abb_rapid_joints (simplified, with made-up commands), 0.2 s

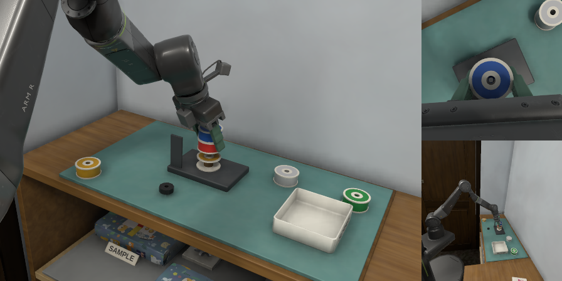R joints 41 50 74 -23 37 -130, 484 -522 872, 11 -40 -91, -96 -26 0, 52. Torso joints 407. Base. Camera -321 -124 1311, 80 -40 -44, -42 -91 5
MoveAbsJ [41.3,50.4,74.0,-22.7,36.5,-130.5], v10, fine, tool0;
g_MoveTo 52.1;
Set_torso [407.1];
Set_base [0.0,0.0,0.0];

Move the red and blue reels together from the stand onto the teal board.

MoveAbsJ [41.3,49.6,73.7,-22.3,37.5,-131.1], v50, fine, tool0;
g_MoveTo 49.4;
Set_base [-0.1,0.1,0.0];
